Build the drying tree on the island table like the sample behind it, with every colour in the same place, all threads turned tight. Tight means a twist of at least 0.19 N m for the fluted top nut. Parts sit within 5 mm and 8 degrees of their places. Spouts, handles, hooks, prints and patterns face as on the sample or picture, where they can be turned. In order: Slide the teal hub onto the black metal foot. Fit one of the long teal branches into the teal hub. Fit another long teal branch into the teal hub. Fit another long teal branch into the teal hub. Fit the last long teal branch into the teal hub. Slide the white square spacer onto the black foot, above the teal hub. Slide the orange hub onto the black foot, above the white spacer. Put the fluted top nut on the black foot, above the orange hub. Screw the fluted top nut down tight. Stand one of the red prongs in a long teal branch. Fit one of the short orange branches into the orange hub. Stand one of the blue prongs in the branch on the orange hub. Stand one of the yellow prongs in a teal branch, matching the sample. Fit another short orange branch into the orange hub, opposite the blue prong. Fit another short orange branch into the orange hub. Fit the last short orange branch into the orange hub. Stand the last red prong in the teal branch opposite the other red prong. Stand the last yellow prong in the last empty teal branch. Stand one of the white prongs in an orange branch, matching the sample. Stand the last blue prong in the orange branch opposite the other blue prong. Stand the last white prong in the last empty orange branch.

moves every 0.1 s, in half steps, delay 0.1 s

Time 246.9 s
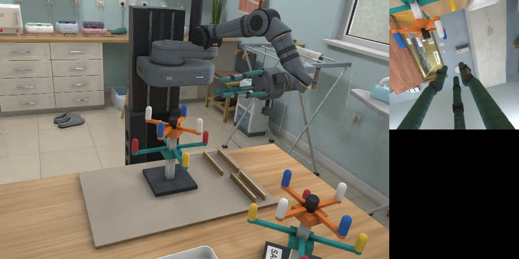C525 R529572476412503453543546422035e564531543

hold
hold
hold
hold
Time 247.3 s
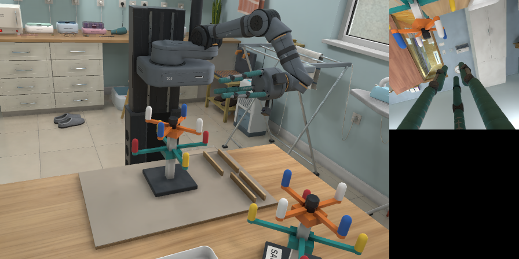C525 R529572476412503453543546422035e565531543

hold
hold
hold
hold
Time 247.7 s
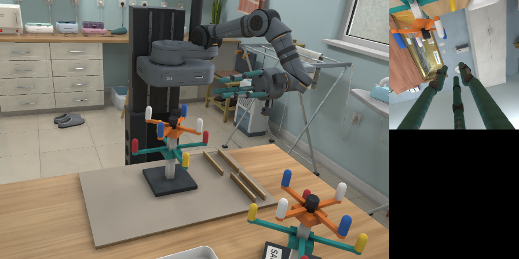C525 R529572476412503453543546422035e565531543

done
